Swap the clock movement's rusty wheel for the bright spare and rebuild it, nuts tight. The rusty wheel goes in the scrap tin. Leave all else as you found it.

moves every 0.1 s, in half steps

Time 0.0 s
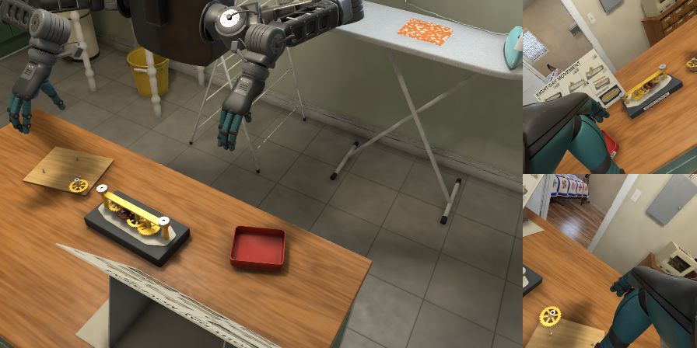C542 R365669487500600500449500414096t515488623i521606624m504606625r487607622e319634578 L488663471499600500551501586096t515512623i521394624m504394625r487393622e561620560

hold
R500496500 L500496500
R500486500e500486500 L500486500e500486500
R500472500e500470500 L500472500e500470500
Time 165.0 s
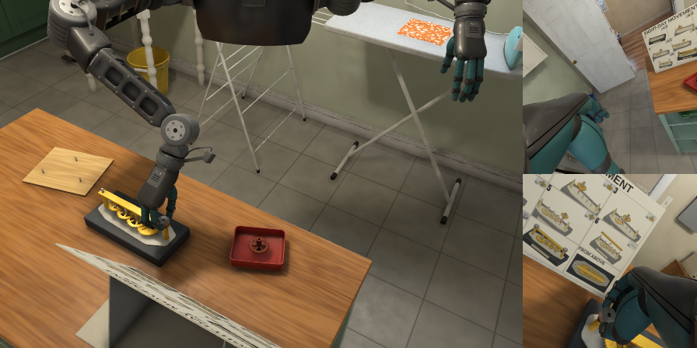C542 R448698427501600500435501424019t515530624i524563625m506563624r490541559e395610497 L611629476500600499504501600096t515512623i521394624m504394625r487393622e633586589

R500500498502624500500t502516495i499493498m500494498r500501497
R500500498502624500500
R500498498502624500500r500501498
R500498498500622502500
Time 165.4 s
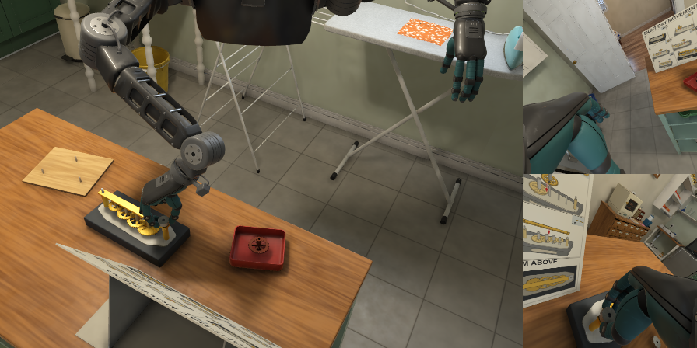C542 R448698427501600500400501502018t514530624i524563625m506563625r490542557e413618490 L611629476500600500504500600096t515512623i521394624m504394625r487393622e633586589

R500500498500622500500
R500500498500620500500m500493497r500501499
R500500498502610500500
R500500498502594500500
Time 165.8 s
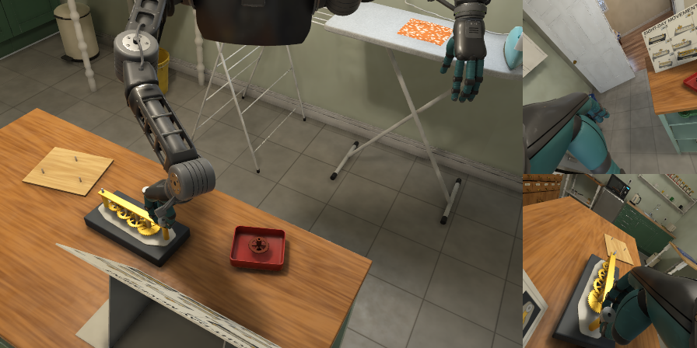C542 R448698427500600501433499574018t514530623i524563625m506563625r490543556e431626488 L611629476500600500504500600096t515512623i521394624m504394625r487393622e633586589

R500500500500570500500t502509498i499496499m500496499
R500498500498538500500t500501500i500499500m500499500
Rt499498500i500502500m500502500
Rt500496500i500504500m500504500
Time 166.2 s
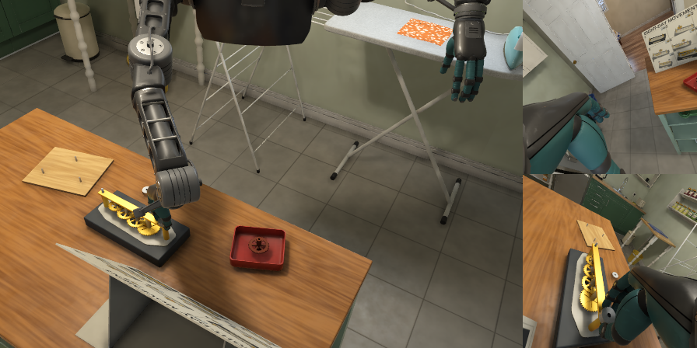C542 R448698427500600500453500588022t514528624i524565625m506565625r490543555e439628488 L611629476500600499504501600096t515512623i521394624m504394625r487393622e633586589

R500500498
Rt500498500
Rt500499500i500502500m500502500r500498504
R500500500500486500500t500499500m500502500r500499505
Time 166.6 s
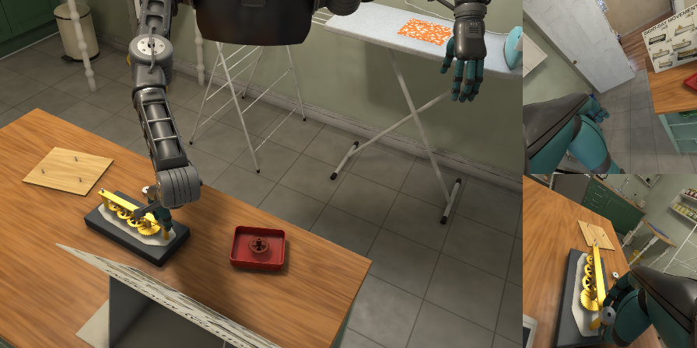C542 R448698427500600500452500588028t514526624i524568625m506568625r490541558e439628488 L611629476500600499504501600096t515512623i521394624m504394625r487393622e633586589

R500500500500458500500t500498500r500500507
R500500500500430500500r500499506
R498502500500406500500t501499501i500501500r500499505
R500500500500392500500
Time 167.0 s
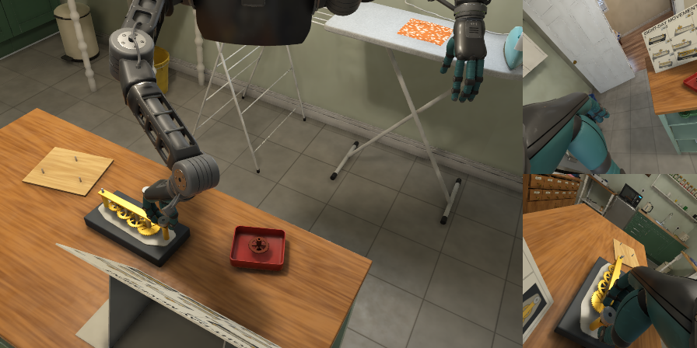C542 R448698427500600500413500550031t515524624i524569625m506570625r490540565e428625488 L611629476500600499504501600096t515512623i521394624m504394625r487393622e633586589

R500500502500384500500
R500500502500380500500
R500500502500380500500
R502500502500380500500
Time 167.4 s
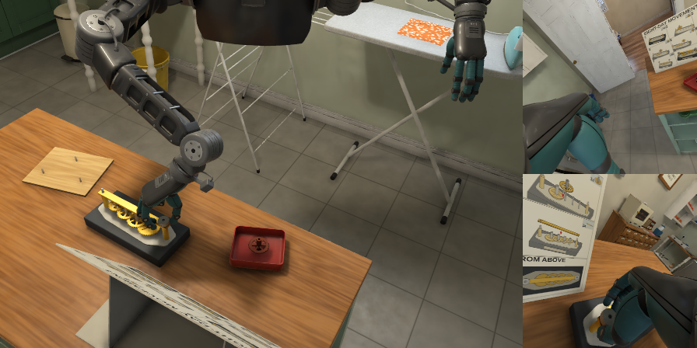C542 R447698427500600500405500468031t515524625i524570625m506570625r490541566e411616490 L611629476499600499504501600096t515512623i521394624m504394625r487393622e633586589

R502500502500380500500
R500500504500380500500
R498500502500380498500
R498500502500380498500e424472549
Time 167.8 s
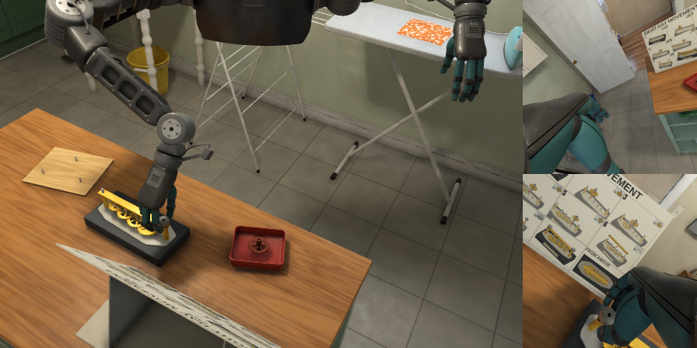C542 R447698427500600501463500407031t515524625i524570625m506570625r490541566e393610498 L611629476499600499504501600096t515512623i521394624m504394625r487393622e633586589

R498500500500386498500
R500498498500394498500t500506500i499496500m500495500
R498500498500412498500
R498498498500430498500t500506500i500496500m500495500e497468506
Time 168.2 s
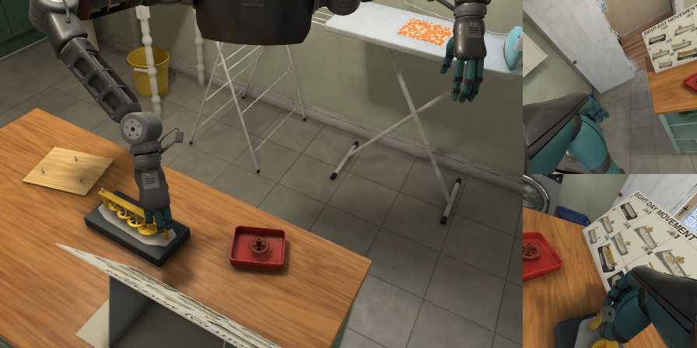C542 R447698428500600501532501405023t515529625i523567625m506566626r490541566e384605506 L611629476500600499504501600096t515512623i521394624m504394625r487393622e633586589

R498500498500448498500t500504500i500496500m500499500
R500498496498468498500t500504499i500498500m500498499
R500500498500492500500t501511497i499496499m500495498r500500498e496506503
R500500500500522500500t501514495i499495498m500494497r500500497e489520507
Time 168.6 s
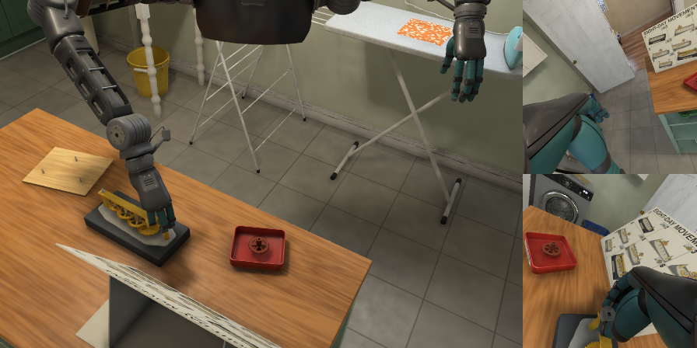C542 R447698427500600501547501412020t516531625i524565625m506564625r490541565e384601505 L611629476500600500504500600096t515512623i521394624m504394625r487393622e633585589

R500500500500548500500t501514496i499493498m500493498r500500497
R500500498500570500500t501513496r500500497
R502500498500588500500r500500497
R502500498500600500500t501513496r500500497
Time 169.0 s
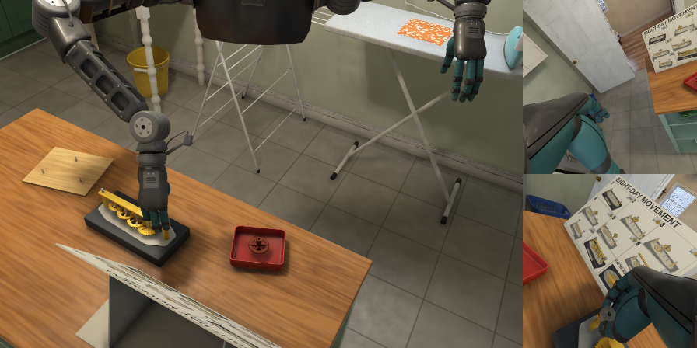C542 R447698427501600501497501400019t515531624i524565625m506564625r490541561e384607505 L611629476500600499504501600096t515512623i521394624m504394625r487393622e633585589

R502500498500612500500t501516495i499493498m499492497r500501497e558516457
R500500496500618502500t501518494i499492498r500501497
R500500496500622502500t502519494m500491497
R500500496500622502500m500492497r500501498
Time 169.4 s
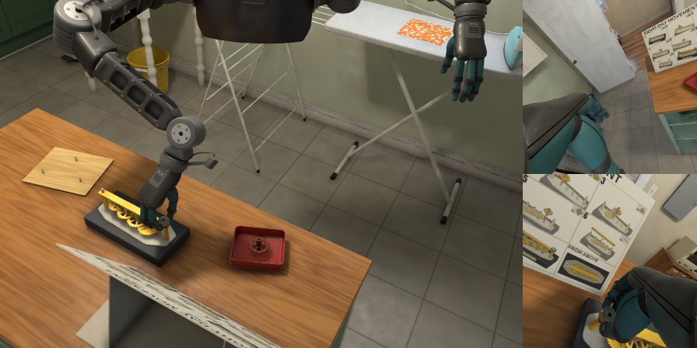C542 R448698427501600500424501435018t514530624i524563625m506563625r490542557e398612496 L611629476500600500504500600096t515512623i521394624m504394625r487393622e633584589

R500500498500624502500
R500500498502624500500r500501499
R500500498502622500500
R500500498502620500500
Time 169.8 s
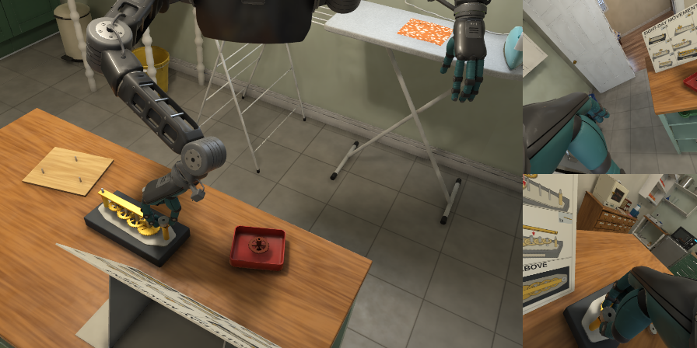C542 R448698427500600500401500516018t514530624i524563625m506563625r490543556e416620489 L611629476500600500504500600096t515512623i521394624m504394625r487393622e633584589

R500500498502620500500
R500500498500614500500
R500500498500600500500
R500498498500580500500t503514496i499495499m500494498
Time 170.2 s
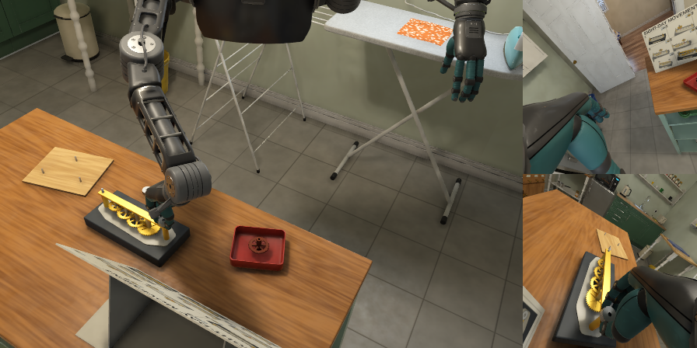C542 R448698427500600500440500580018t514531624i524564625m506564625r490543556e434627488 L611629476500600500504501600096t515512623i521394624m504394625r487393622e633584589

R500500500500548500500t501504499i500498499m500498499
R500500500500518500500t500498500i500501500m500501500
Rt499496500i500503500m500503500
Rt500494500i500505500m500505500
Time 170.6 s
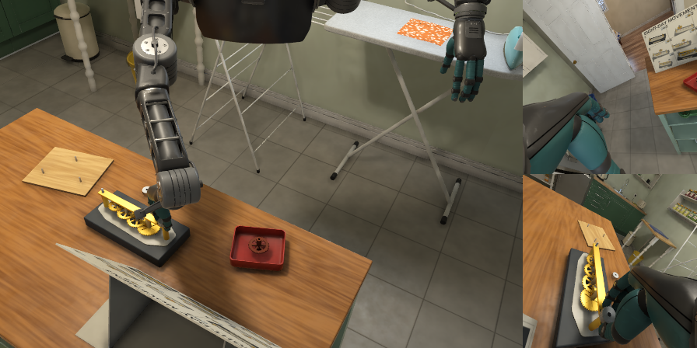C542 R448698427500600501452500588024t514527624i524567625m506566625r490543556e442628488 L611629476500600499504501600096t515512623i521394624m504394625r487393622e633584589

Rt500495500i500505500m500505500r500498505
Ri500502500m500503500r500499505
R500500498500494500500r500499505
R500500498500466500500r500499505
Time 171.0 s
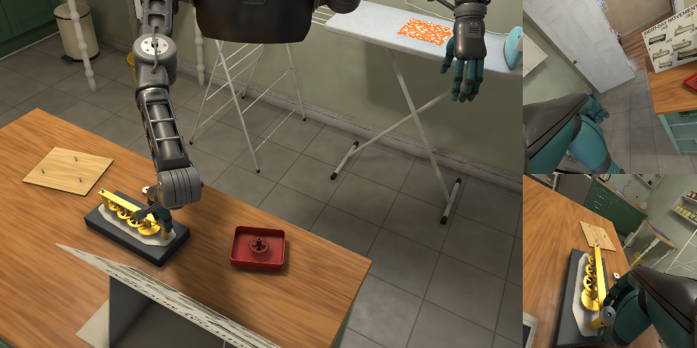C542 R448698427500600501449500586032t514523624i524570625m506570625r490541562e442628488 L611629476500600499504501600096t515512623i521394624m504394625r487393622e633584589

R500500500500436500500t501500500r500499505
R496498502500408500500
R498498502500394500500
R500500500500384500500
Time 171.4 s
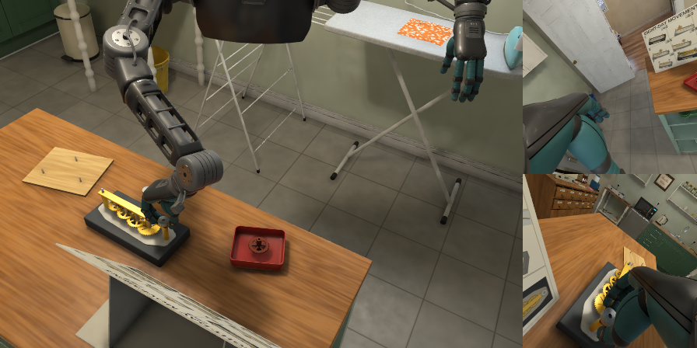C542 R447698427500600500406500535032t515523624i524569625m506570625r490540566e425624488 L611629476499600499504501600096t515512623i521394624m504394625r487393622e633584589

R502500502500382500500
R502500502500382498500
R502500502500382498500
R500500502500380500500
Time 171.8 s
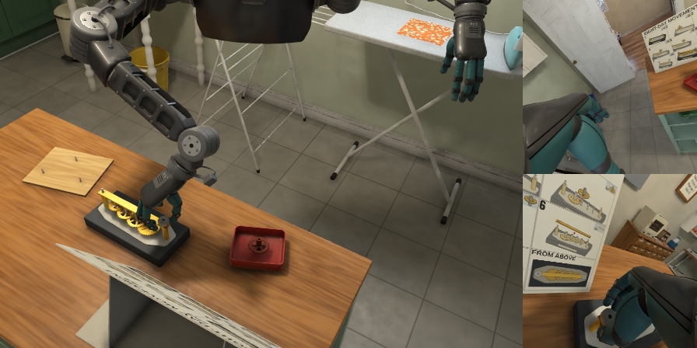C542 R447698427500600500412500453032t515523624i524569625m506570625r490540566e407615491 L611629476499600499504501600096t515512623i521394624m504394625r487393622e633584589

R500500502500380500500
R500500502500380498500
R500498502500382498500
R498498502500386498500e434478546
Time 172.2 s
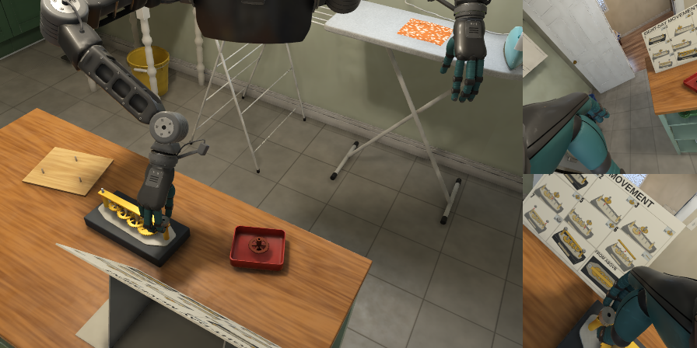C542 R447698427500600501478501403032t515523624i524569625m506570625r490540566e390609500 L611629476499600499504501600096t515512623i521394624m504394625r487393622e633584589

R498500500500392498500t500503500i499498500m500497500
R498500498500406498500t500505500i499495500m500495500
R500498498500420498500t500505500i500495500m500495500e493468509
R500498496498440498500t500505500i500495500m500495500e510458497
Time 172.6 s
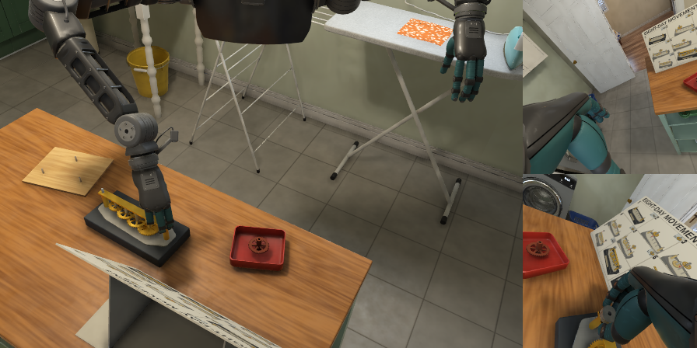C542 R447698427500600501541501409023t515528624i524566626m506566626r490540566e383604506 L611629476500600499504501600096t515512623i521394624m504394625r487393622e633585589

R498496496498466498500t500501500i500499500m500499500
R498498498500500498500t500505498i499497499m500497498r500500499e509486495
R500500500502530500500t501513496i499494498m500495497r500500497
R500502500502550500500t501517494i499491497m500492496
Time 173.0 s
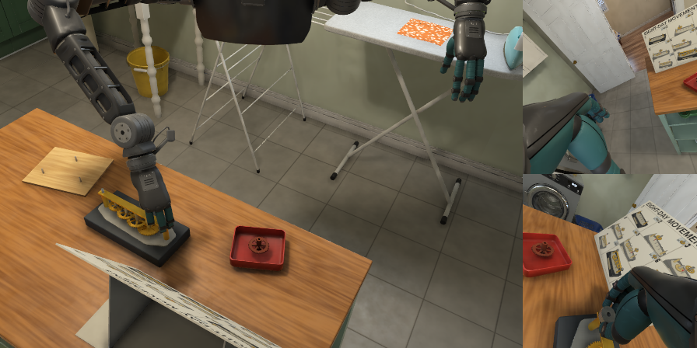C542 R447698427500600501536501407019t514530624i524565625m506564625r490540564e385600505 L611629476500600499504501600096t515512623i521394624m504394625r487393622e633585589

R500500500500570500500t502516495m500493497r500500497
R502500498498590500500i499491498m500493498r500500497
R502500498498604502500t503511497i498493498m500495499e542518467
R502498498500614500500t503513497i498492498m500495499r500500497
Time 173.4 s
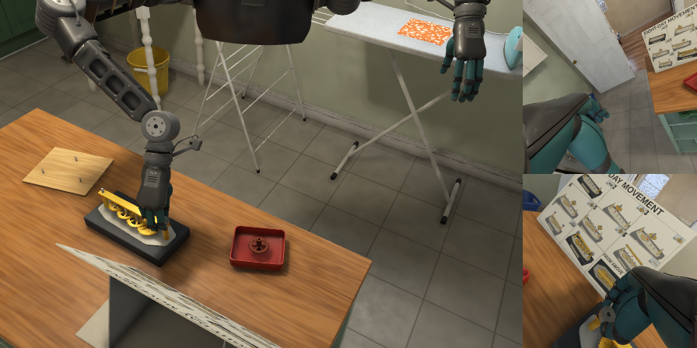C542 R447698427501600500473501404018t514530624i524564625m506563625r490540561e388606502 L611629476500600500504500600096t515512623i521394624m504394625r487393622e633585589

R502500496500618500500t504516496m500494498
R502500496500620502500t504518495r500501497
R502500496502622502500
R502500496502622502500r500501498
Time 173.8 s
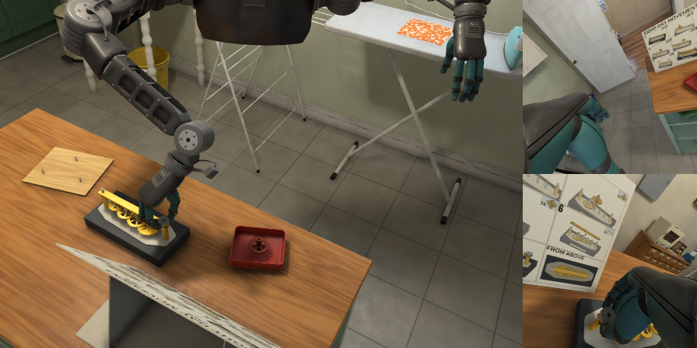C542 R447698427501600500410501457018t513530624i523563625m506562625r490541557e404611492 L611629476500600500504500600096t515512623i521394624m504394625r487393622e633586589

R500500496500620500500
R500500496500620500500
R500500496502620500500t506518494r500501499
R501500494502618500500
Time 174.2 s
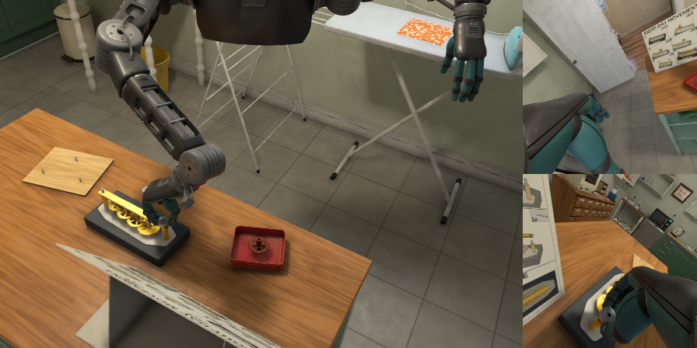C542 R448698427500600500408500539018t513531624i524564625m506563625r490542556e422620488 L611629476500600500504500600096t515512623i521394624m504394625r487393622e633586589

R498500496500612500500
R498498496500598500500t507516495i499491497m500493497
R498500496500574500500t504510497i499494498m500495498
R498500498500540500500t500502500i500499500m500499500
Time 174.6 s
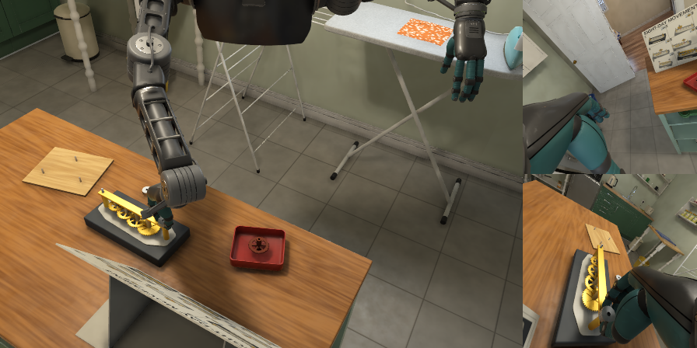C542 R448698427500600501448499585019t514531624i524565625m506563625r490543556e438627488 L611629476500600500504500600096t515512623i521394624m504394625r487393622e633586589

R496498498500514500500t499498500i500502500m500502500
Rt499496500i500504500m500504500
R498500498t500496500i500504500m500505500
Rm500503500
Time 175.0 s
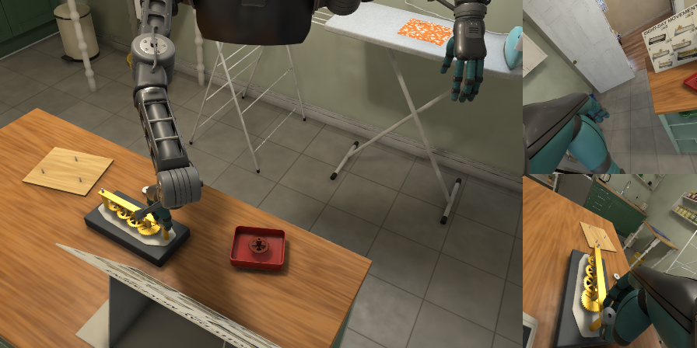C542 R447698427500600501450499587028t513526624i524569625m506568625r490543556e440628488 L611629476500600499504501600096t515512623i521394624m504394625r487393622e633586589

Rt501498500m500502500r500499503
R502502500500490500500r500499505
R502500500500462500500t502498500r500499506
R502500500498430500500r500499506
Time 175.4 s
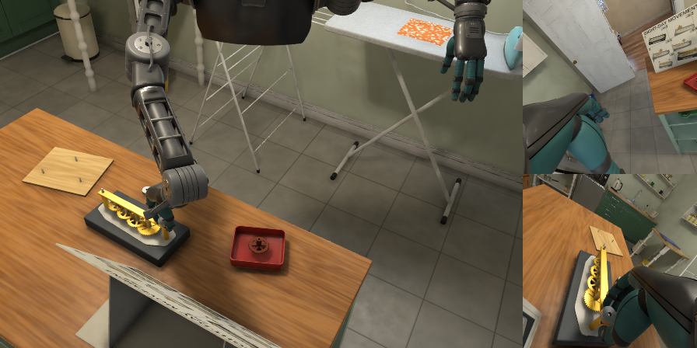C542 R448698427500600501436499577030t514524624i524569626m506569625r490541561e437627488 L611629476500600499504501600096t515512623i521394624m504394625r487393622e633586589

R500498500498404498500r500499505
R500500502500388498500
R502500502500382500500
R502500502500382500500r500500501
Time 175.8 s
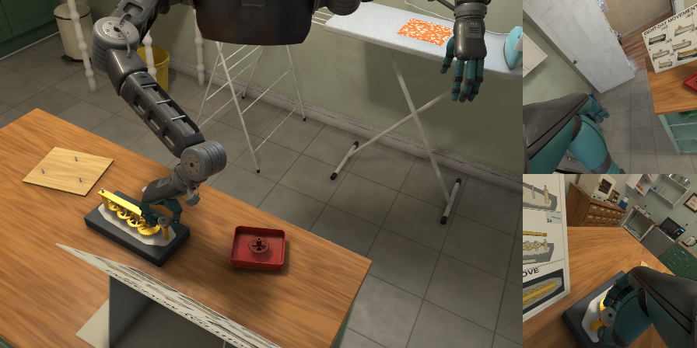C542 R448698427500600500400500508031t515524624i524569626m506569625r490541565e420619488 L611629476499600499504501600096t515512623i521394624m504394625r487393622e633586589

R502500502500384500500
R500500502500384500500
R500500502500382500500e418456532
R500500502500382500500
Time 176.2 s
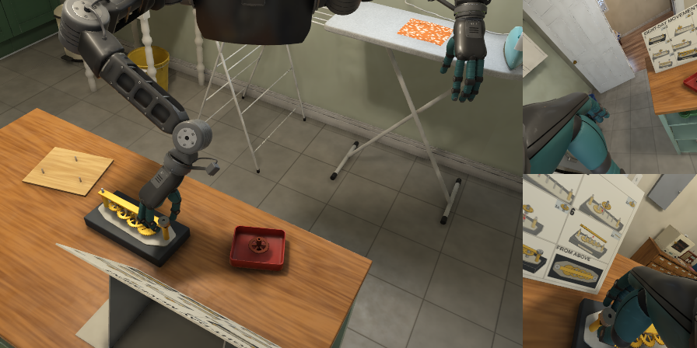C542 R448698427500600500428500431031t515524624i524569626m506569625r490541566e403610493 L611628476499600499504501600096t515512623i521394624m504394625r487393622e633585589

R500500502500382498500
R498502502500384498500
R498500502500386498500
R498500500500392498500t500504500i500494500m500495500
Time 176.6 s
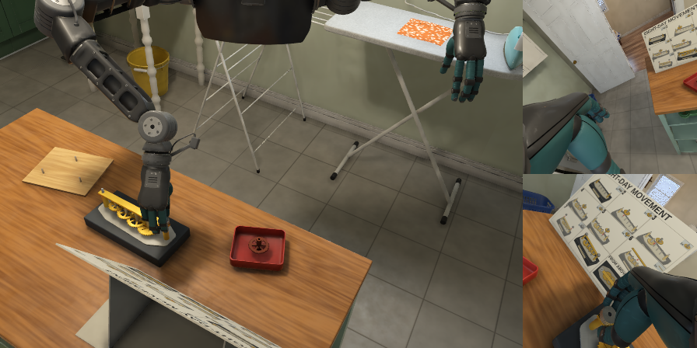C542 R448698428500600501502501400031t515524624i524569626m506569625r490541566e387606502 L611629476499600499504501600096t515512623i521394624m504394625r487393622e633585589

R498498498500406498500e469490526
R498498496500426498500i500494500m500495500e491478511
R498498496498456498500t500503501i499499500m500501500
R500498498498488500500t500503501m500501500
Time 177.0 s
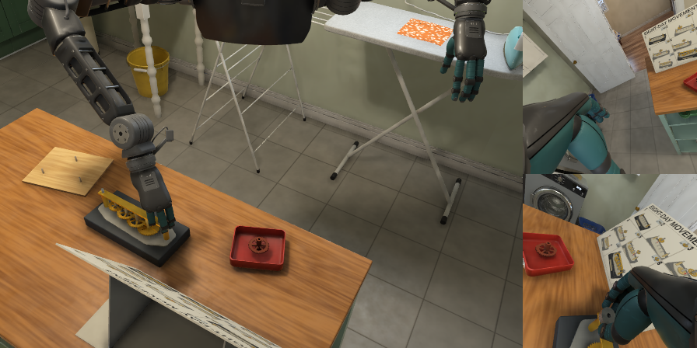C542 R447698427500600500545500411023t515528625i524565626m506566625r490541566e384602505 L611629476500600499504501600096t515512623i521394624m504394625r487393622e633585589

R500502502502524500500t500501500i500497499m500499500
R500502500502552500500t500505498i500494499m500495499r500500499
R500502498500578500500t501508497i499493498m500494498r500500497
R500500500498596500500t501509497i499493498m500495498e529518475
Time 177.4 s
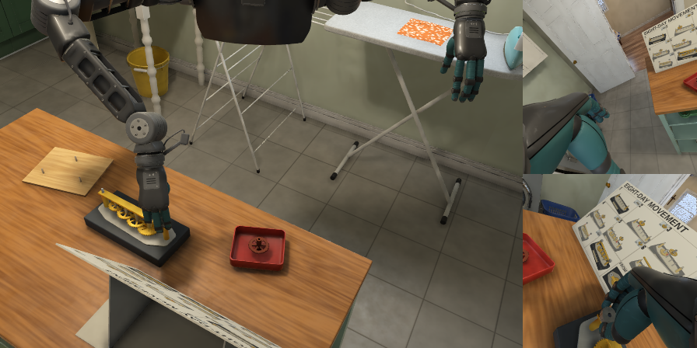C542 R448698427500600501505501400019t515529624i524563625m506564625r490541564e385605505 L611629476500600499504501600096t515512623i521394624m504394625r487393622e633585589

R500500498498608500500t502511497i499493498m500494498r500500497
R500500498500614500500t502512497i498492498r500500497
R502500498500616500500t502515496i498492498m500493498r500500497
R502500500502618502500t502517495i498491497m499493497r500500497
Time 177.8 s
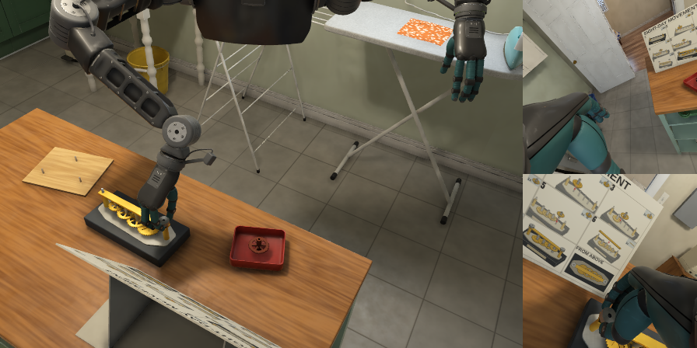C542 R448698427501600500432501427018t514529624i524562625m507563625r490541560e396610496 L611629476500600500504501600096t515512623i521394624m504394625r487393622e633585589

R502500500502618502500t503517495r500501497
R502500498502618500500
R502498500500618500500r500501498
R502498500500618500500
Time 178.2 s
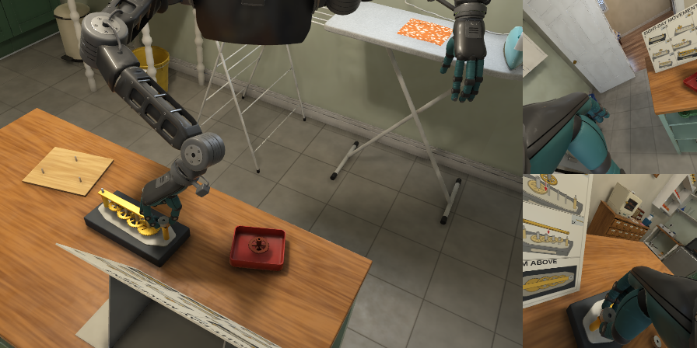C542 R448698427501600500400501502018t515530624i524562625m506563625r490542557e414617490 L611629476500600500504500600096t515512623i521394624m504394625r487393622e633585589

R502500498502616500500r500501498
R502500498502616500500
R502498498500606500500
R502500500500592500500t503515495
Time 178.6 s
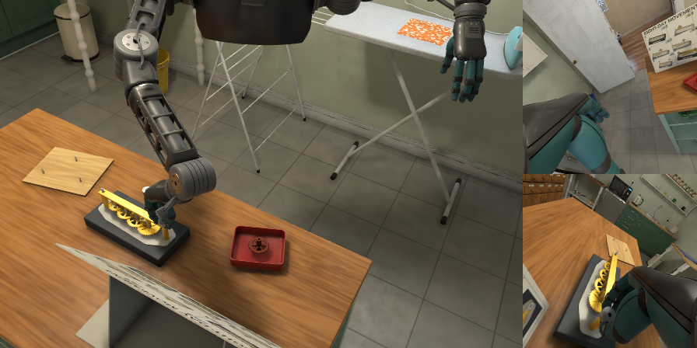C542 R448698427500600500431500572018t515530624i524562625m506563625r490543556e431626488 L611629476500600500504500600096t515512623i521394624m504394625r487393622e633585589

R502500500500562500500t501507498i499495499m500496499
R502500500500530500500t499500500i500499500m500501500
Rt499498500i500502500m500503500
R502500498t499496500i500504500m500505500
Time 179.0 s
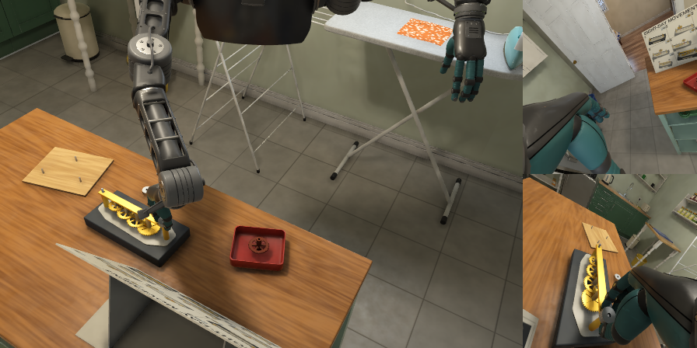C542 R448698427500600501448499585022t514528624i525564626m506566625r490543556e439628488 L611629476500600499504501600096t515512623i521394624m504394625r487393622e633585589

Rt500495500i499507500m500505500r500499503
Ri499507499r500498506
Rt501498500r500498507
Ri500501500m501500500r500499506
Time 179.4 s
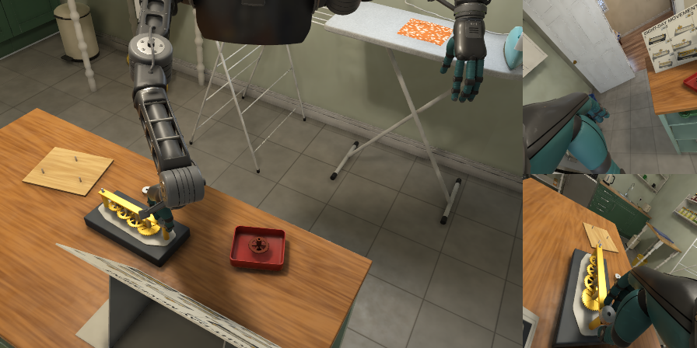C542 R448698427500600500447500585032t515524624i524572625m506570625r490540562e439628488 L611629476500600499504501600096t515512623i521394624m504394625r487393622e633585589

Ri500499500r500500504
R498500500
Ri500499500
R498500500r500500501
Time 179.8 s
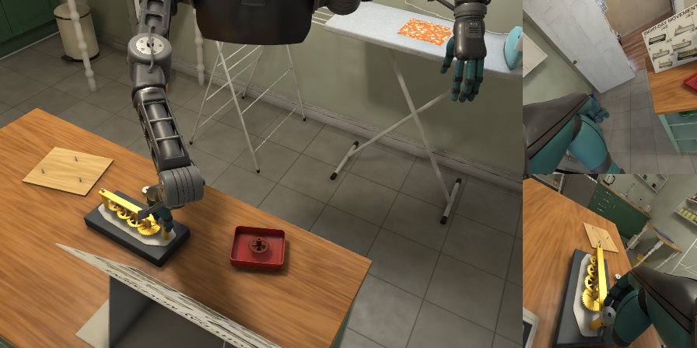C542 R448698427500600500447500585031t515524624i524570625m507569625r490540566e439628488 L611629476500600499504501600096t515512623i521394624m504394625r487393622e633585589

hold
hold
R500500500500470500500
R500500500500438500500
R500500500500410500500
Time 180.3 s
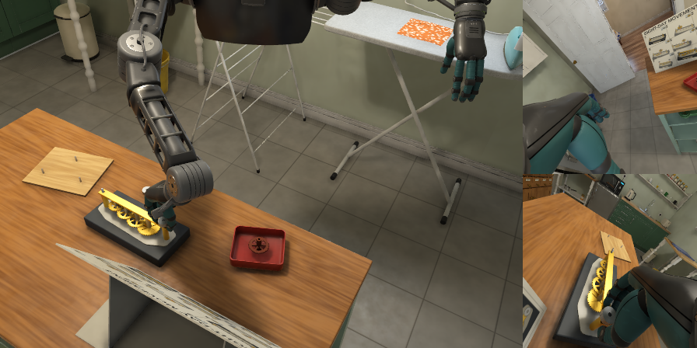C542 R448698427500600500425500567031t515524624i524570625m507569625r490540566e433626488 L611629476500600499504501600096t515512623i521394624m504394625r487393622e633585589

R500498500500394500500
R500500502500386500500
R500500502500386500500
R500500502500386500500
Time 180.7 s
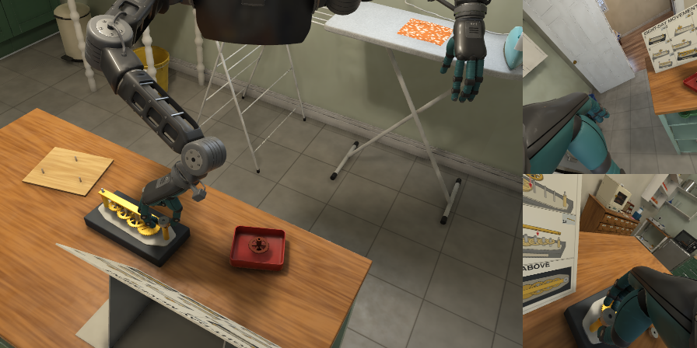C542 R447698427500600500400500492031t515524624i524570625m507569625r490540566e416618489 L611629476499600499504501600096t515512623i521394624m504394625r487393622e633585589

R502498502500386498500
R500500504500386498500
R500500502500384500500
R500500502500384500500
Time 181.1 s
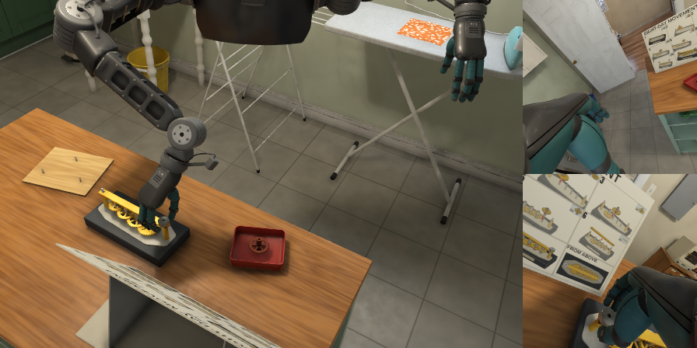C542 R447698427500600500438500421031t515524624i524570625m507569625r490540566e399611495 L611629476499600499504501600096t515512623i521394624m504394625r487393622e633585589

R500498500500386500500e426470545
R498500500500386498500
R498498500500388498500t500504500i500496500m500495500
R498500500500402498500e458500533
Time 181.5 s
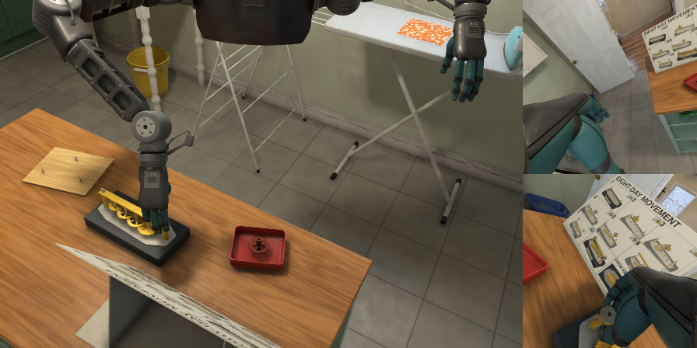C542 R447698428499600501514501401027t515526624i524568625m507567625r490540566e386606504 L611629476499600499504501600096t515512623i521394624m504394625r487393622e633586589

R498498496500420498500i500496500m500495500
R498500496500450498500t500503500i500496500m499500500
R500498498498482498500t500503500i500501500m500501500e502484500
R500500502500520500500t500499500i500499500m500499500
